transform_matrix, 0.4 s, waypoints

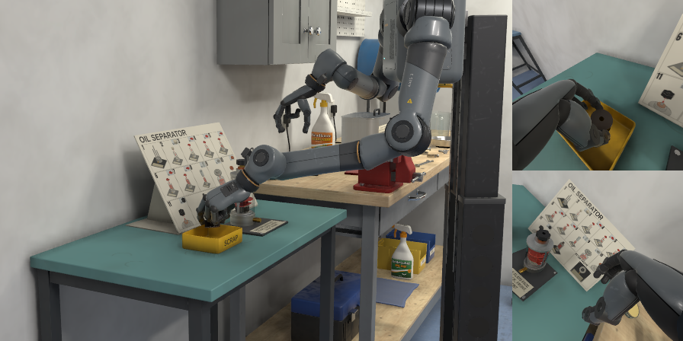R 398 -174 268, 0 -1 -100, 96 -27 1, 57, tips 17 10 124, 27 84 125, 6 83 125, -13 41 67. L 610 171 64, 22 -45 -86, -85 -53 6, 21, tips 17 -21 123, 26 -72 125, 6 -45 63, -14 -43 56. Base. Camera 446 1897 502, 3 -98 -17, -100 -3 0
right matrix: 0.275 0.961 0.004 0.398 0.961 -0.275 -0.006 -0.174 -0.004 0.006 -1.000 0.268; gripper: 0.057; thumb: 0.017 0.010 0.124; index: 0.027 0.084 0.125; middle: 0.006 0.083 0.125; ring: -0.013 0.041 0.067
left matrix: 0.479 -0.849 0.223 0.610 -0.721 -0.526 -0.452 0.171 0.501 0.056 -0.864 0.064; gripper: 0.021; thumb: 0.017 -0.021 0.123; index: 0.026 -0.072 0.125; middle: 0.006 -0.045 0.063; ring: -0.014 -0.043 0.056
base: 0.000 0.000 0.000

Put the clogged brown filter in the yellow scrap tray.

right matrix: 0.277 0.961 0.006 0.398 0.961 -0.277 0.000 -0.175 0.001 0.006 -1.000 0.267; gripper: 0.058; index: 0.027 0.083 0.125
left matrix: 0.483 -0.848 0.218 0.610 -0.719 -0.527 -0.453 0.171 0.499 0.062 -0.864 0.030; gripper: 0.007; thumb: 0.020 -0.033 0.121; index: 0.025 -0.059 0.121; ring: -0.013 -0.042 0.057
